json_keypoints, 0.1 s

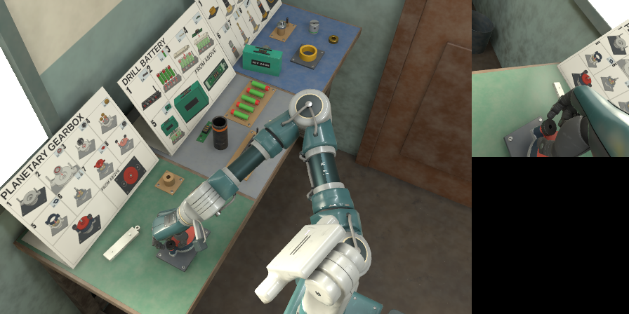R 474 -101 87, 1 -1 -100, 84 54 0, 19, tips 15 23 124, 15 71 125, 7 43 74, -10 40 66, -22 39 59. Base. Camera 38 311 1265, 29 -51 -81, -88 -47 -2
{"arm": {"points": [472.4, -100.3, 206.6, 457.0, -112.1, 86.5, 490.0, -90.9, 86.6], "thumb": [14.9, 22.9, 124.2], "index": [15.4, 70.7, 125.4], "middle": [6.6, 43.4, 73.8], "ring": [-9.9, 40.0, 65.6], "little": [-21.6, 39.3, 59.4]}, "base": [0.0, 0.0, 0.000]}

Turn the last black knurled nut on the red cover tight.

{"arm": {"points": [474.9, -102.3, 207.3, 462.1, -116.2, 87.2, 489.5, -87.7, 87.5], "thumb": [14.8, 23.0, 124.2], "index": [15.3, 70.6, 125.4], "middle": [6.6, 43.3, 73.8], "ring": [-10.0, 40.0, 65.5], "little": [-21.5, 39.3, 59.4]}, "base": [0.0, -0.1, 0.000]}
